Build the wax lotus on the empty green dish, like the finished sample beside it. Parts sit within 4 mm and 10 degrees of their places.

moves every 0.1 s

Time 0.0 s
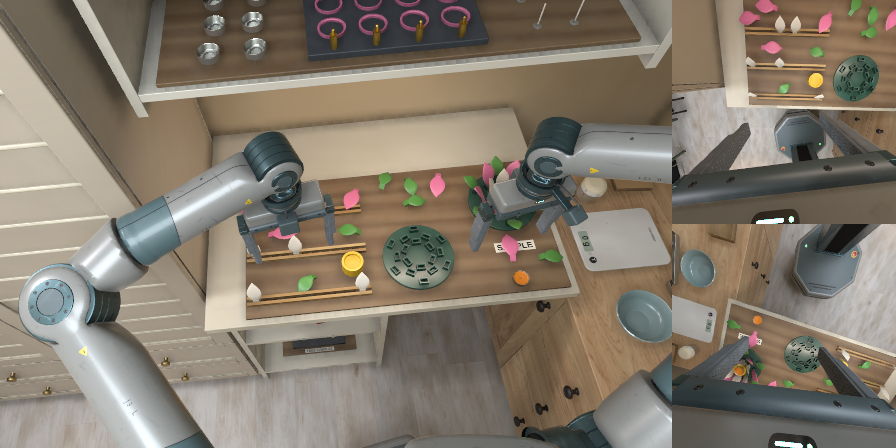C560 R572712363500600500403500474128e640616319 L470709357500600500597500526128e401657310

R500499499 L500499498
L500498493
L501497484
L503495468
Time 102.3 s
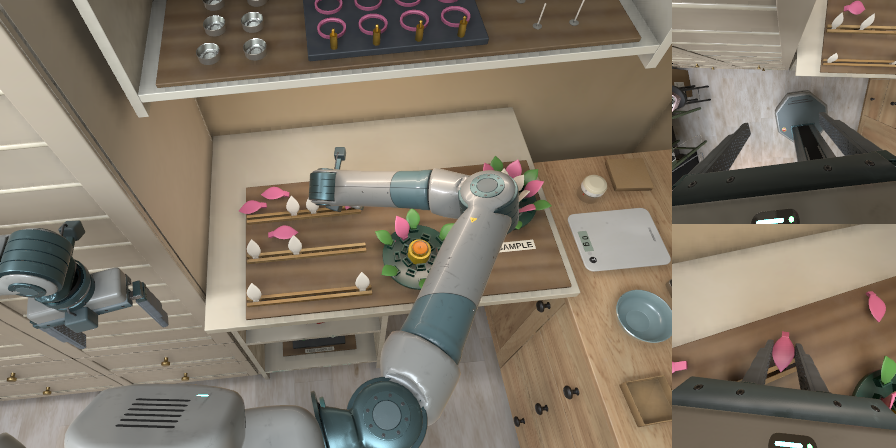C560 R497775430520586547592500460039e560692368 L399703316500600500597500526128e315644305

hold
R500499499
R500496499
R500491499
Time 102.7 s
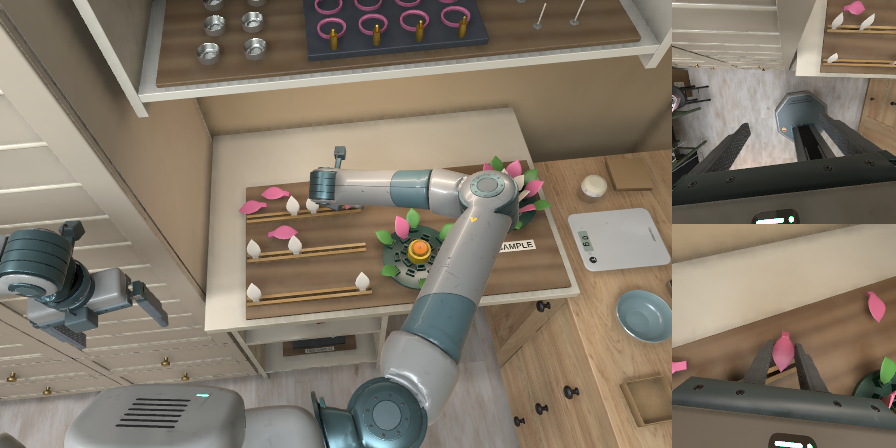C560 R498774430520586547592500460039e560692368 L399703316500600500597500526128e315644305

R504478491497500502500
R513463478491501504500
R523454462484501507500e536473480 Le499502500
R531454449478501509500e544474472
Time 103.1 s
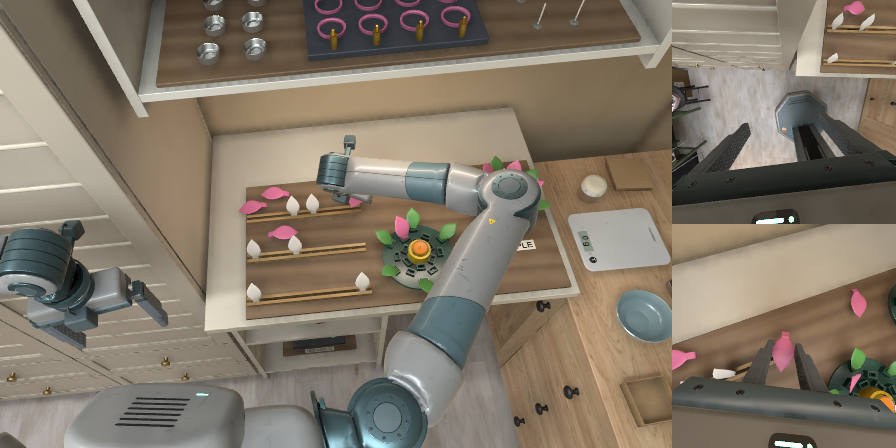C560 R502763422516592537591500460039e566686364 L399703316500600500597500526128e315644305

R536459440474500511500e549479465
R538464435471500512500e547487463
R540470431469500512500e545493461
R541475429468501513500e542499460
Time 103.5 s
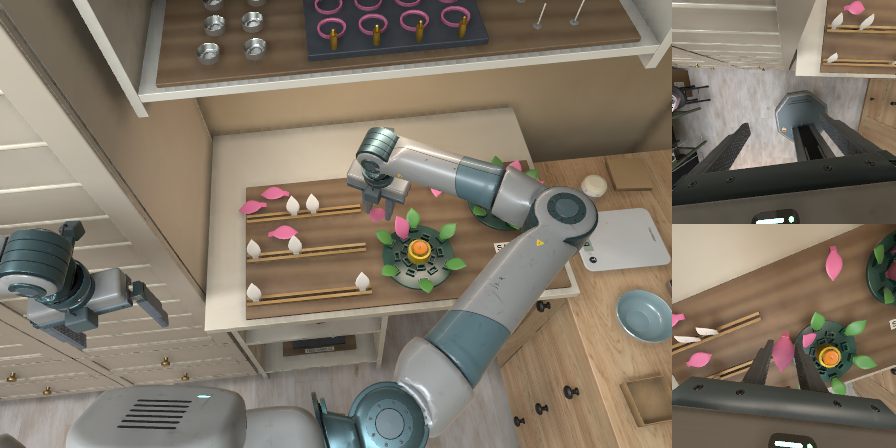C560 R515751400502600506591501459039e583681351 L399703316500600500597500526128e315644305

R542485428468501513500e540506459
R542497428469501512500e536509459
R537514436473500510500
R528532450478500508500
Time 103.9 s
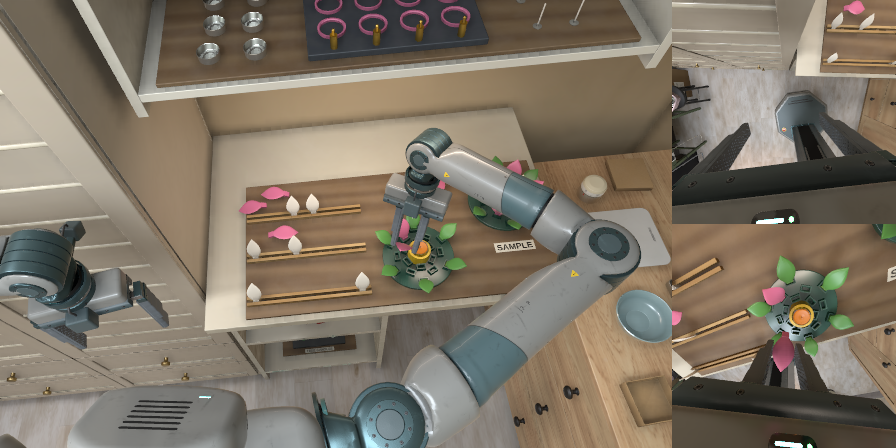C560 R528752377487595473591501459039e596683336 L399703316500600500597500526128e315644305

R518537468484500506500
R509531483
R503518493
hold
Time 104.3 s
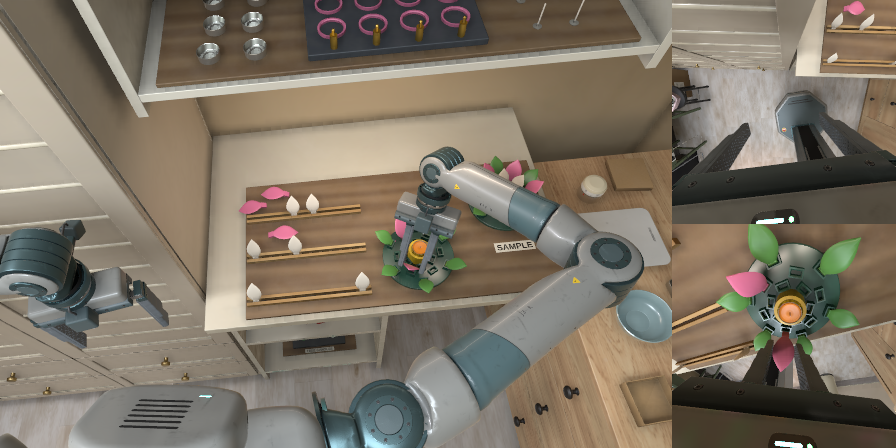C560 R531762371483591463591500459039e598687333 L399703316500600500597500526128e315644305

hold
hold
hold
hold
R499501499501499500500
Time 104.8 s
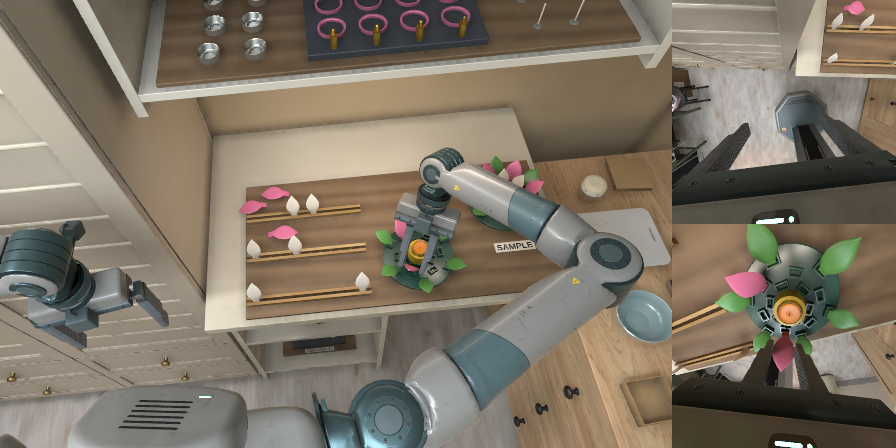C560 R531762371483591463591500459039e598687333 L399703316500600500597500526128e315644305

R499504499501499499500
R499508499501499499500
R499510499
R499510499
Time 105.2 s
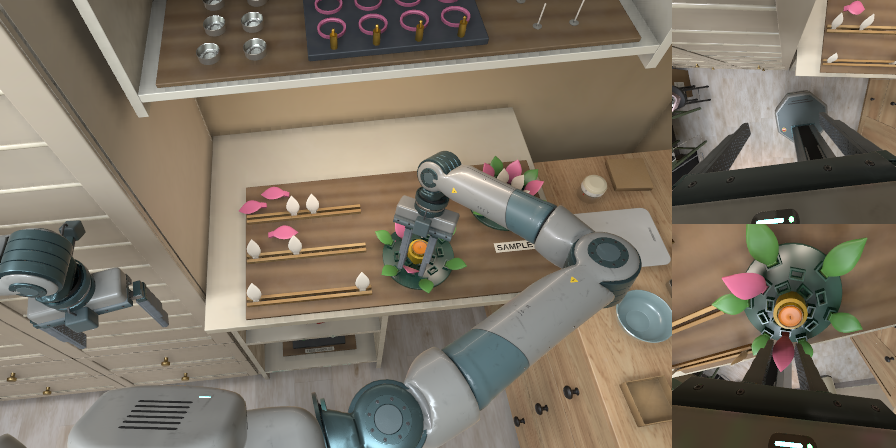C560 R531765371484592464591500460039e598688333 L399703316500600500597500526128e315644305

R500508499501500500500
hold
hold
hold
hold
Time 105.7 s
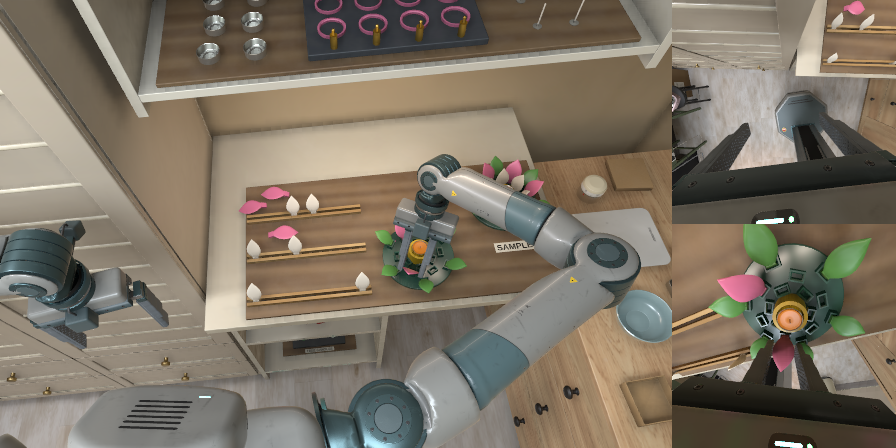C560 R531767371484592464591500460039e598689333 L399703316500600500597500526128e315644305

R499499499500500500510
hold
hold
hold
R500496499
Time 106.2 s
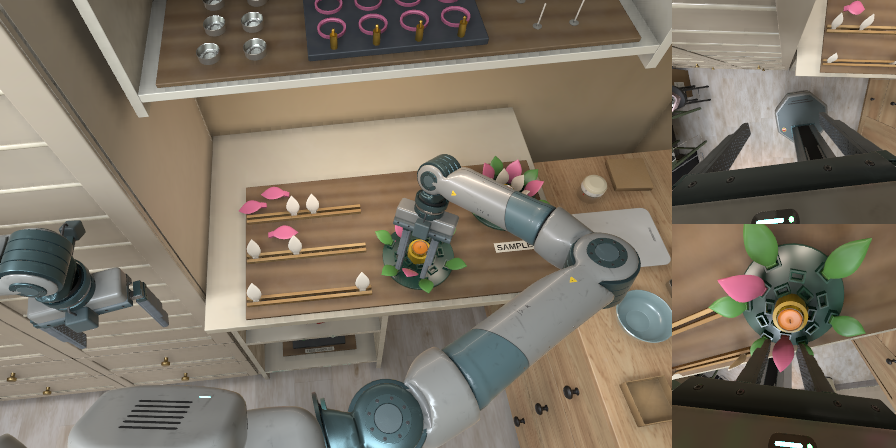C560 R531767371484592464591500460049e598689333 L399703316500600500597500526128e315644305

R500492501
R498481506500501499500
R493468513501503497500
R481461521502507494500
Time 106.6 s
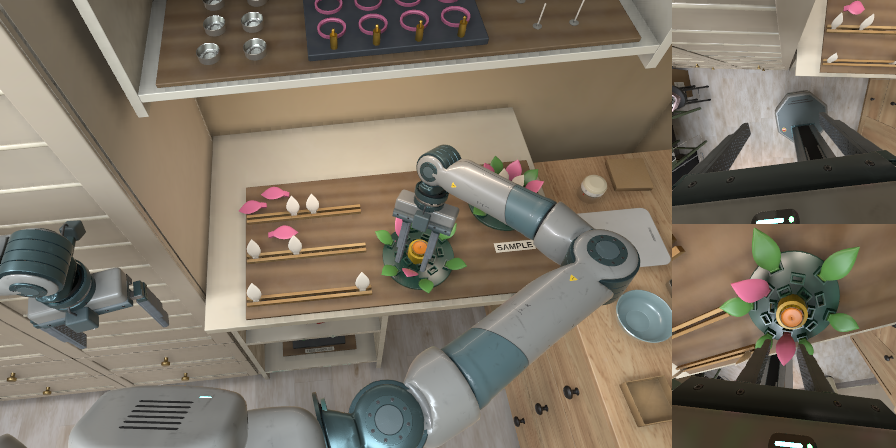C560 R530760374485593465591499458049e597687334 L399703316500600500597500526128e315644305

R465463528503511491500
R451470532503514489500e459482546
R443478535504517487500
R440483536505519486500
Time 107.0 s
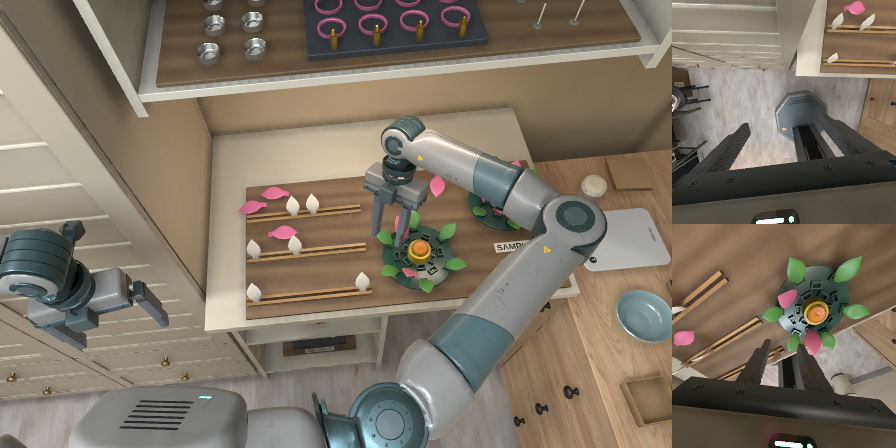C560 R514750386492595470581489443049e586682348 L399703316500600500597500526128e315644305

R439488537506520486500
R438492537507521486500
R437496537508522486500
R437498537509523486500
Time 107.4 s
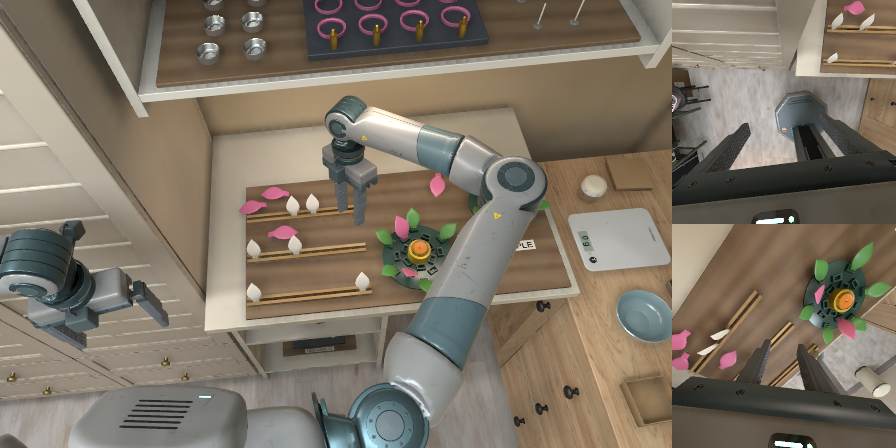C560 R494748400502597477561481423049e565677365 L399703316500600500597500526128e316644305

R437501537510523487500
R438503537511523487500
R438506537512523488500
R439508536512522489500
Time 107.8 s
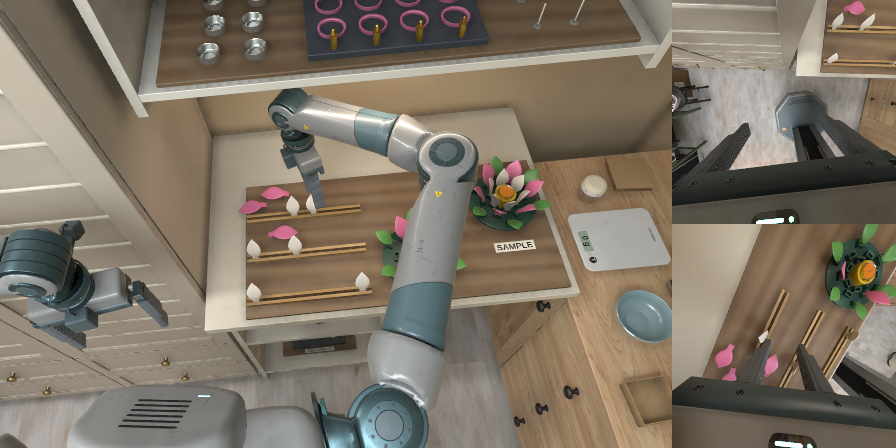C560 R473749414513598486535483408049e539674376 L399703316500600500597500526128e316644305

R439511536512522489500
R440515536512521490500
R441520536512519491500
R446526534512517493500
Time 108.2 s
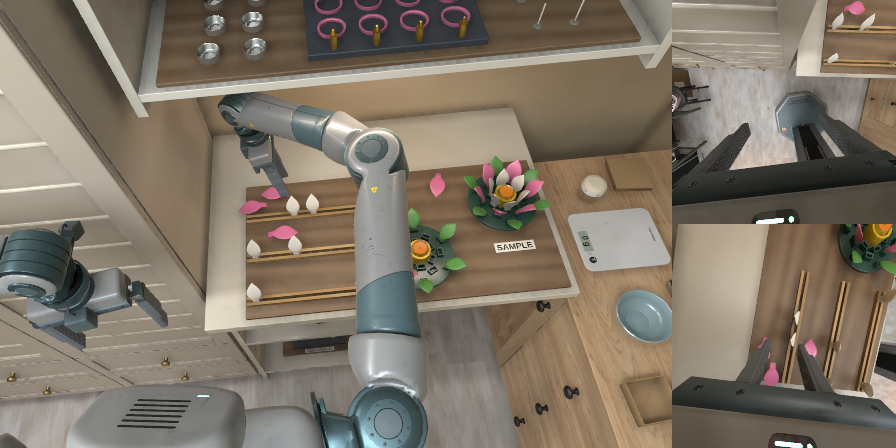C560 R452755427523597494510491401049e510676381 L398703316500600500597500526128e316644305

R453532530510514494500
R467533522508511496500
R484528512506507497500
R497518506
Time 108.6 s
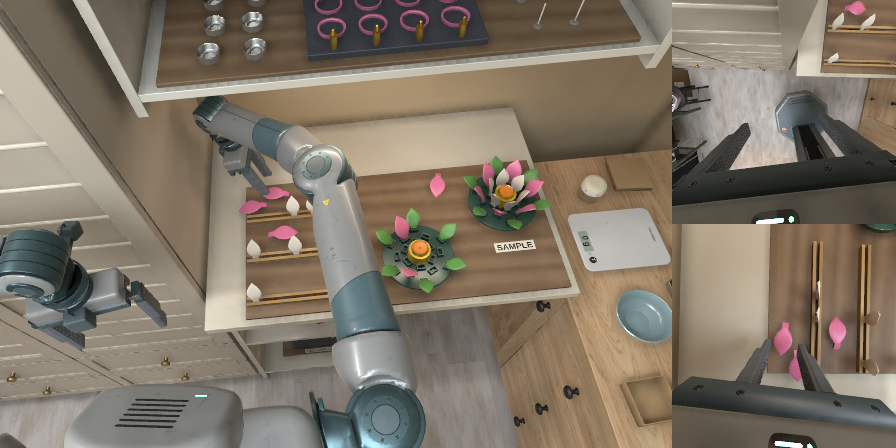C560 R441765435528596498497499400049e487685380 L398703316500600500597500526128e316644305

hold
hold
hold
R501500499
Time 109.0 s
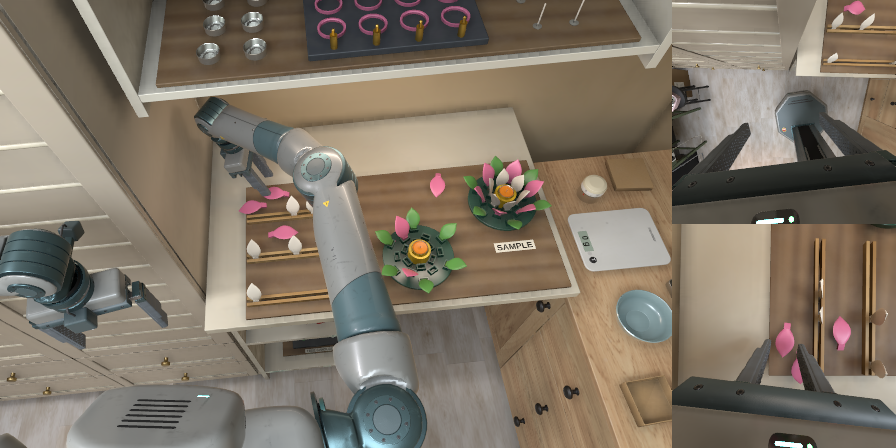C560 R442767435528596499497500400049e486686379 L399703316500600500597500526128e316644305

hold
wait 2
R502499498
R503499498
hold
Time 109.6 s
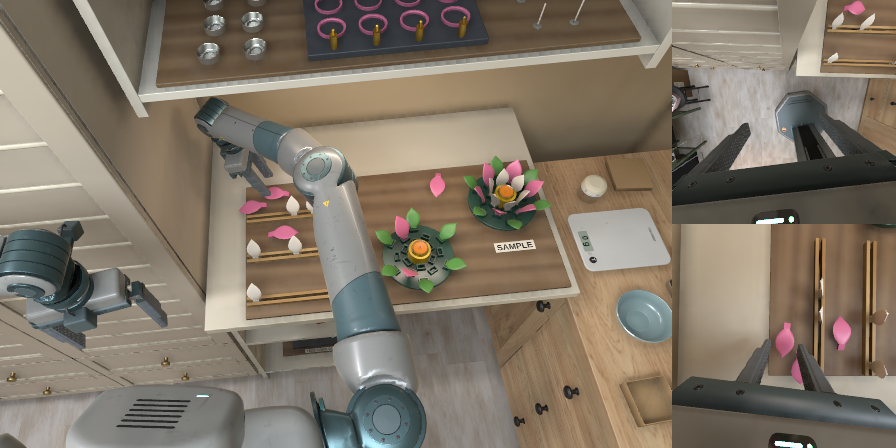C560 R442767435528596499497500400049e487686380 L398703316500600500597500526128e316644305

hold
hold
R504508498500501500500
R507516498
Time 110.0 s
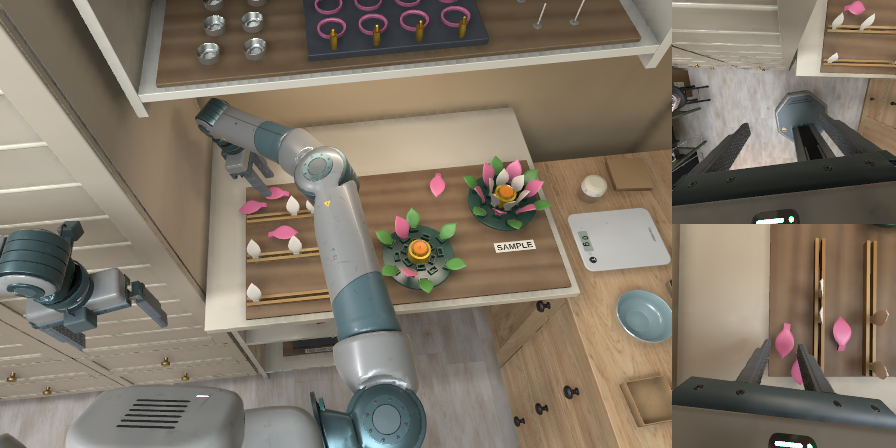C560 R443768435528596499496500400049e487686380 L398703316500600500597500526128e316644305

R509522498
R508521498
R507517498
R505512498
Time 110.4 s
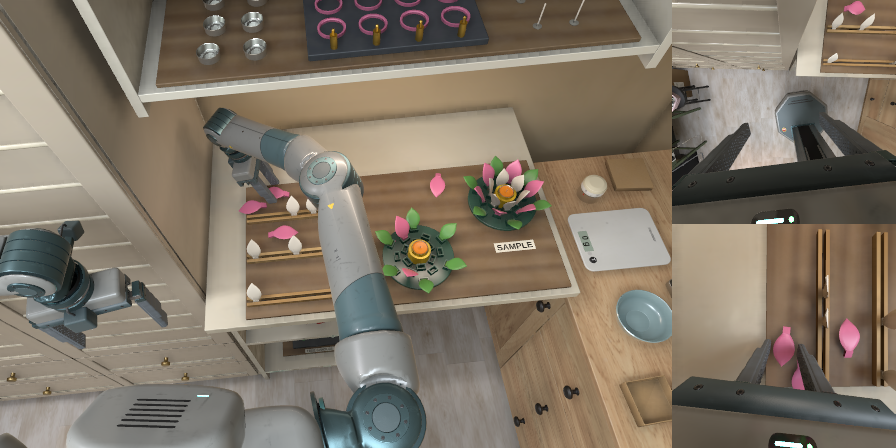C560 R445775435528596499496500400049e489690380 L398703316500600500597500526128e316644305

hold
R501502499500500500500
hold
hold
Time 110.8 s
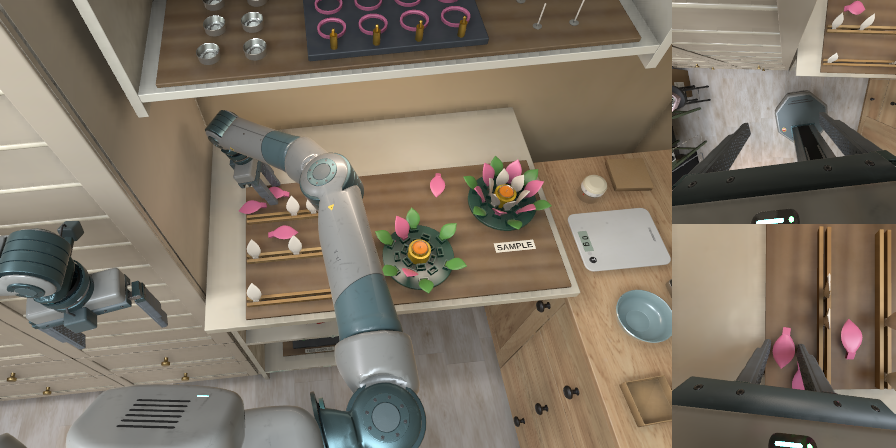C560 R445777435528596499496500400049e489691380 L398703316500600500597500526128e316644305

hold
R501499499500500500497
R501499499500500500496
hold
R501499499500500500497
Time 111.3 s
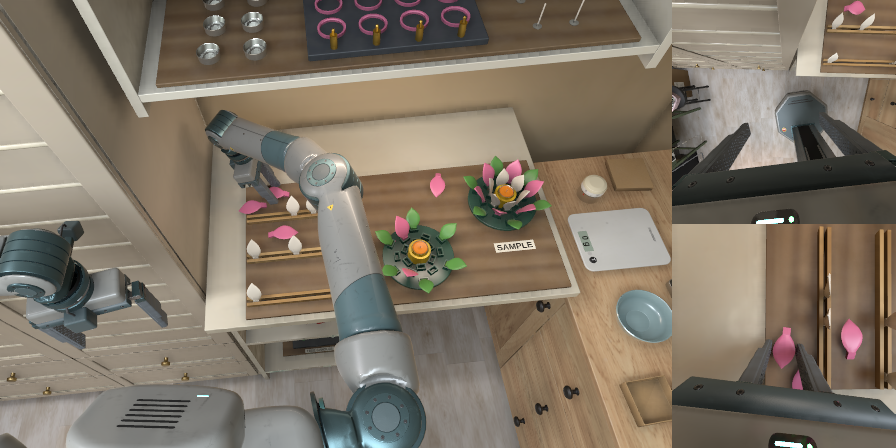C560 R445777435528596499496500400045e489691380 L398703316500600500597500526128e316644305

hold
R501499498500500500497
hold
R501499498500500500497
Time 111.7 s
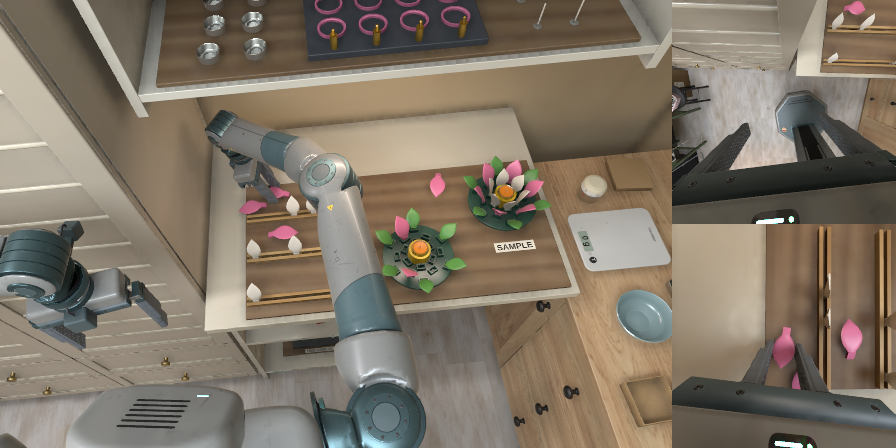C560 R445777435528596499496500400039e489691380 L398703316500600500597500526128e316644305

hold
hold
R501498499
R501493499
R501485499500500501500
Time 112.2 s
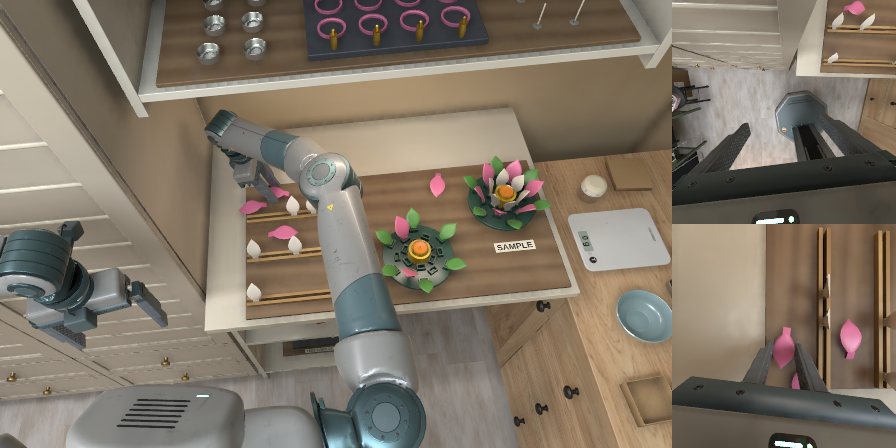C560 R445776435528596499496500400038e489691380 L398703316500600500597500526128e316644305

R503470498500500503500
R507456495500500506500e524469505
R518447488499499510500e551461506
R530445481498498515500e576464505
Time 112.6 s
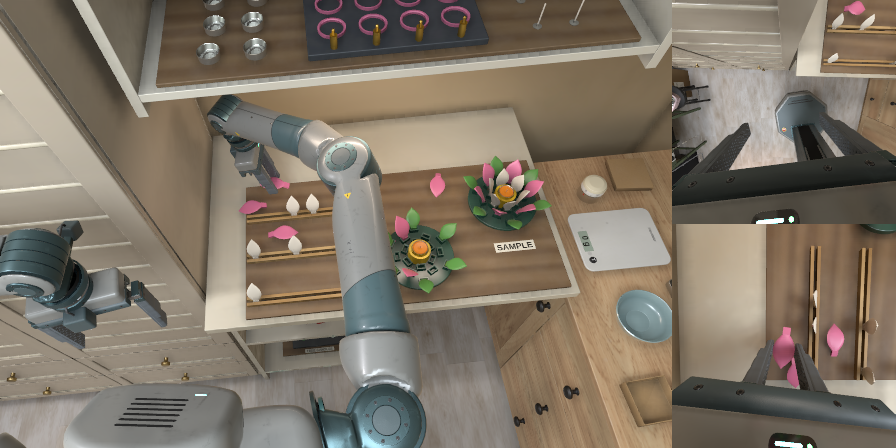C560 R448762433521598499497500400038e498681381 L398703316500600500597500526128e315644305

R543452473497498519500e599473499
R552460468497498522500
R558470463497498524500
R561478461497498525500
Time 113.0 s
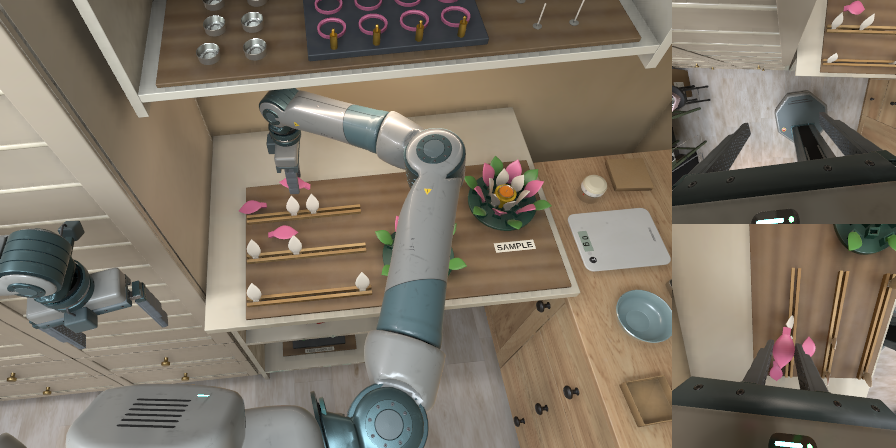C560 R465749422495600498500498400038e534674378 L399703316500600500597500526128e315644305

R563486459497497526500
R563492459497497527500
R563498459497497527500
R563501459497497527500
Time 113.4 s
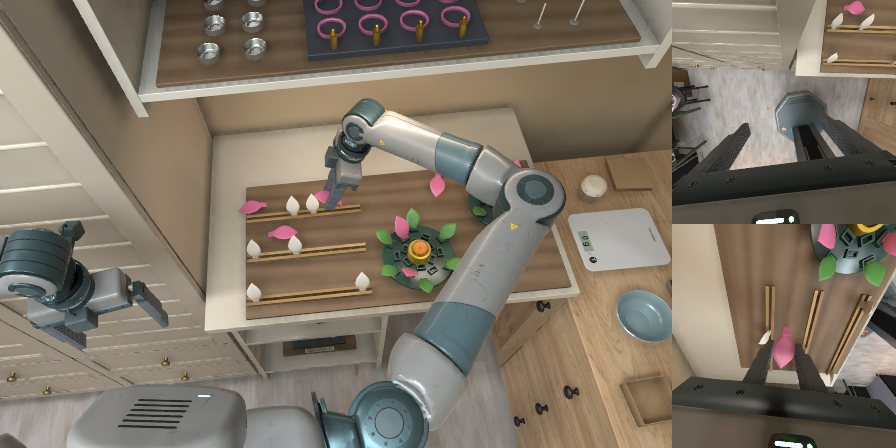C560 R486746408465594496504497400038e572680360 L399703316500600500597500526128e315644305

R563506459498498527500
R563509459498498526500
R562514459499498524500
R560518461499498522500
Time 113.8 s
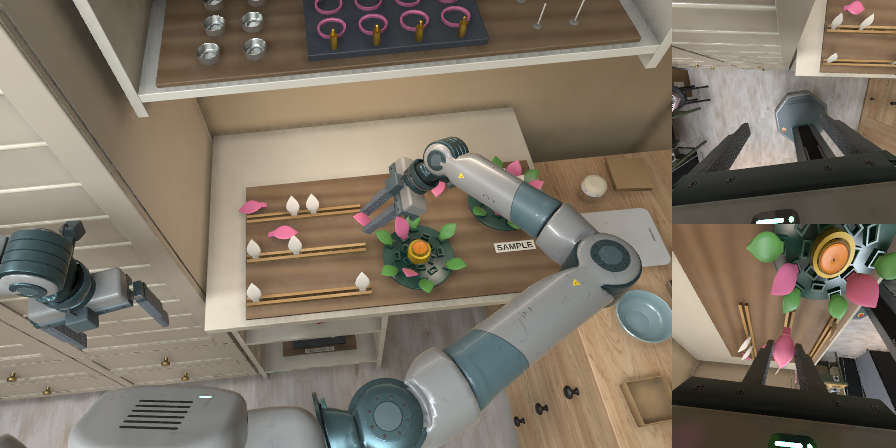C560 R507750393439579494508498400038e598689333 L399703316500600500597500526128e315644305

R552525466500499519500
R543530472500499516500
R528528482500499510500
R514521490
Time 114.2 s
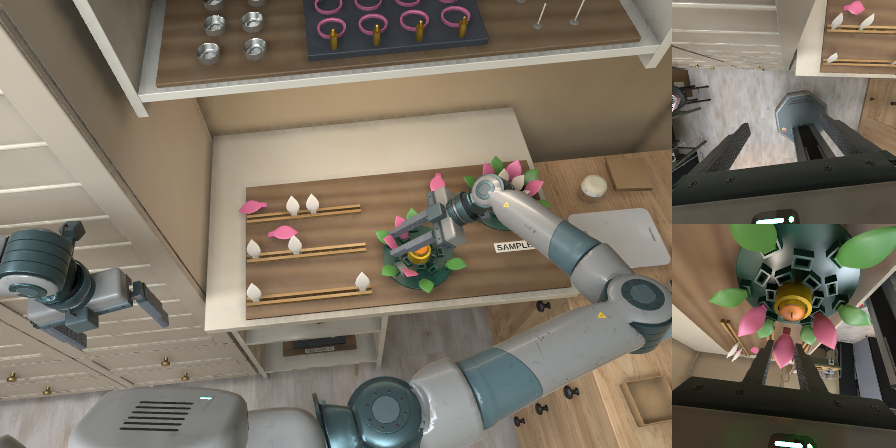C560 R521760384426567494509500400038e607691316 L399703316500600500597500526128e315644305

R504511496
hold
hold
hold
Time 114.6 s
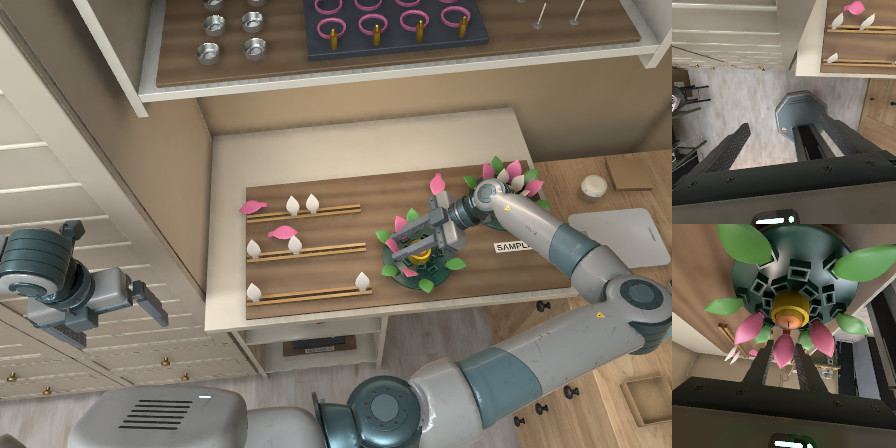C560 R521762384426567493509500400038e607691315 L399703316500600500597500526128e315644305

hold
hold
R498499499
R497498499
R497498499
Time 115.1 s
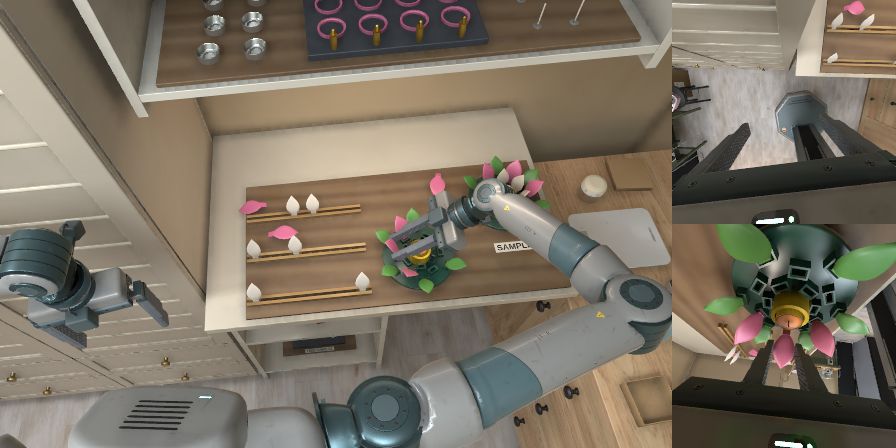C560 R521762384426567493509500400038e607691315 L399703316500600500597500526128e315644305

hold
hold
R499499499
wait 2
R499500499500499501500
R500502499500498502500
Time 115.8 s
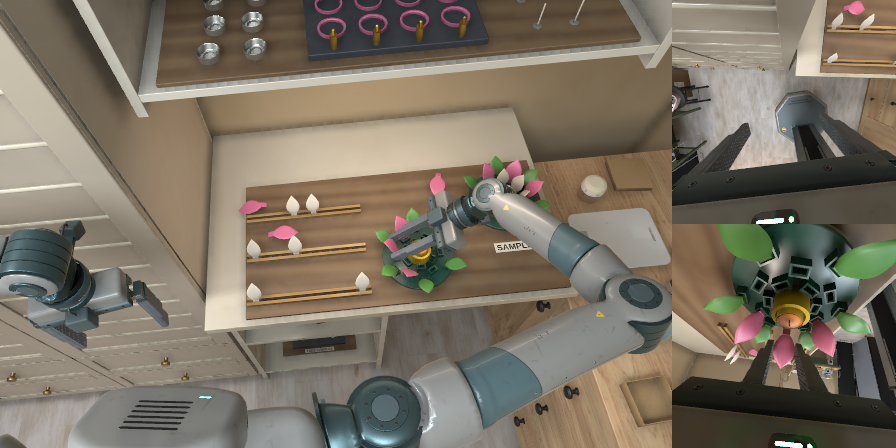C560 R520762384426567493510500400038e607691316 L399703316500600500597500526128e315644305

R500506499
R500510499
R500510499
R500508499
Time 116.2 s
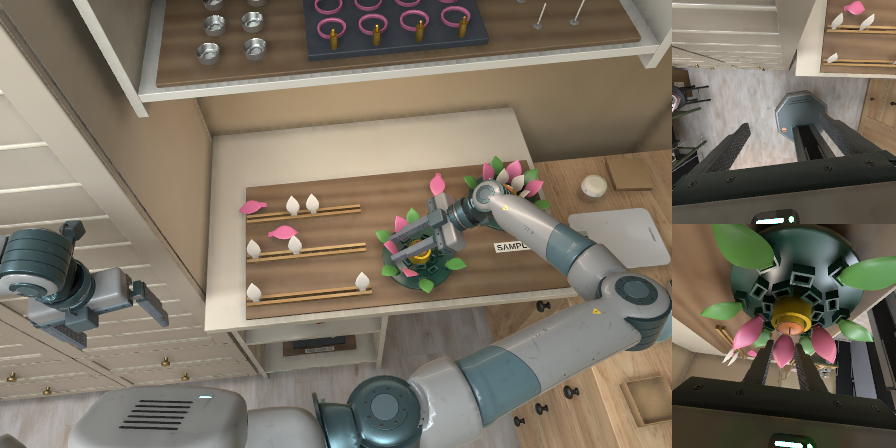C560 R521765384425566492511500401038e606692317 L399703316500600500597500526128e315644305

R499505498
hold
hold
hold
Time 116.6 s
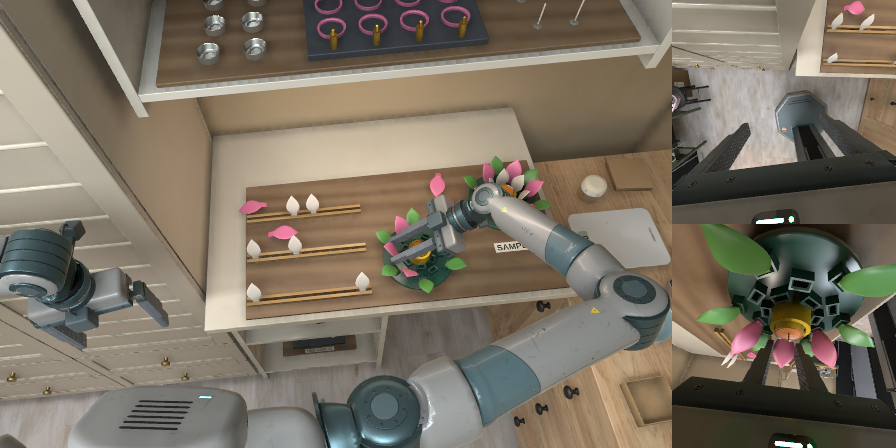C560 R521766384425566492511500401038e606692317 L399703316500600500597500526128e315644305

R500499499500500500511
hold
hold
hold
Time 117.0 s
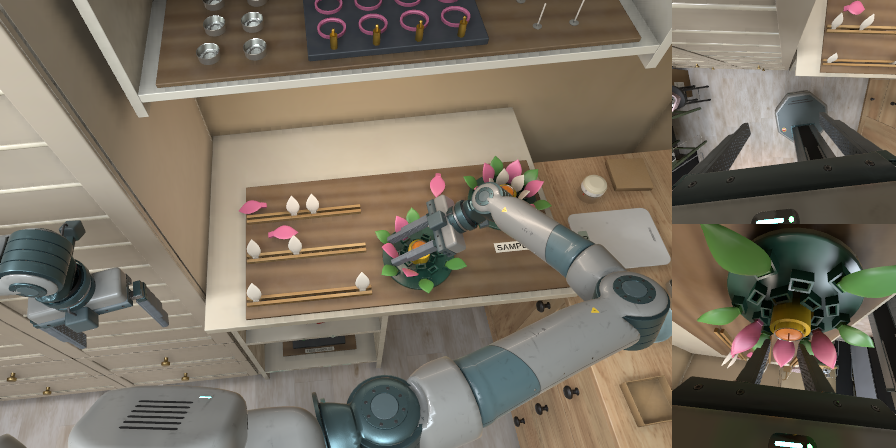C560 R521766384425566492511500401049e606692317 L399703316500600500597500526128e315644305

hold
R502496499
R506492500
R514484501
R521476502
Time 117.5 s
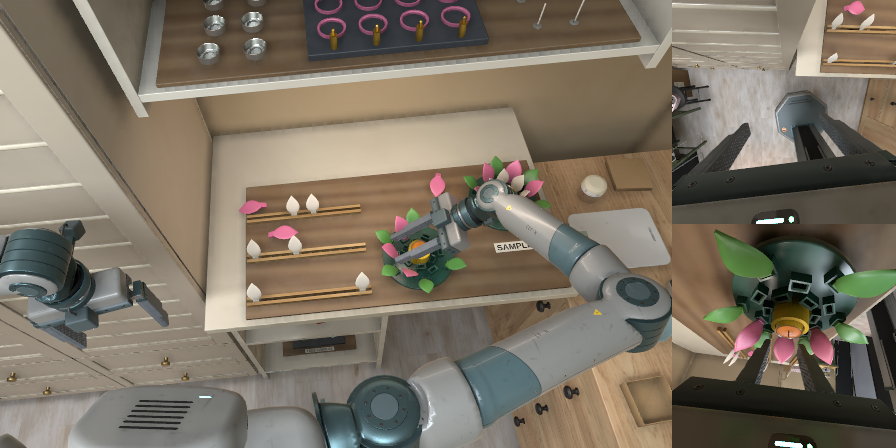C560 R524763384425566492511500401049e607692316 L399703316500600500597500526128e315644305

R509465506
R486456510500500499500
R459460514
R439473517500500498500e482499537
